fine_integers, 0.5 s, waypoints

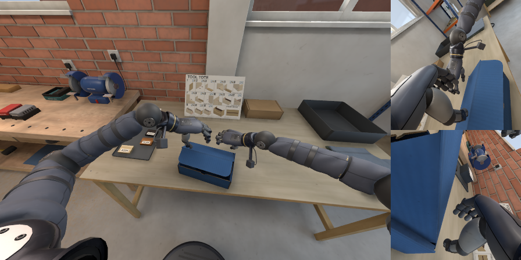R 601 -49 87, 44 11 -89, 15 97 20, 56, tips 15 11 124, 21 82 125, 4 82 125, -13 82 121, -27 85 109. L 470 72 223, 16 -22 -96, -42 87 -27, 54, tips 15 -12 124, 21 -81 125, 4 -81 125, -12 -82 122, -27 -84 109. Base. Head 11 43. Camera 131 17 613, 72 14 -68, 20 -98 0
60057,-4906,8725,2639,26739,2203,5600,1527,1130,12395,2096,8220,12549,404,8241,12504,-1287,8232,12129,-2719,8498,10876,46958,7178,22296,-6834,29341,-3894,5387,1523,-1232,12398,2091,-8141,12525,414,-8097,12496,-1230,-8172,12161,-2730,-8356,10936,0,0,0,1999,7514

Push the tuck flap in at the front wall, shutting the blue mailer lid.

59758,-4747,6946,2629,26620,2278,5618,1534,1185,12397,2093,8238,12550,408,8172,12510,-1283,8201,12128,-2720,8501,10873,43267,945,19464,-10611,27359,-5726,5372,1534,-1197,12386,2089,-8159,12526,418,-8106,12494,-1227,-8190,12163,-2735,-8371,10934,13,-1,2,1995,7513
